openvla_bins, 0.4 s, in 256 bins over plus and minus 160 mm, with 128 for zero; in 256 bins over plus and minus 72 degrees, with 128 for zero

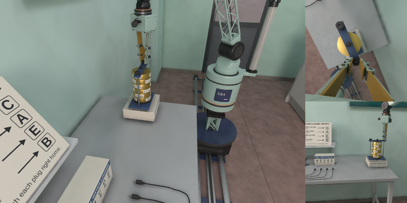R -49 -251 1058, 0 83 56, -74 -37 56, 27. Base. Camera 701, 0 -83 -55

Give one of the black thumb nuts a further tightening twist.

127 128 128 128 135 133 17 128 128 128
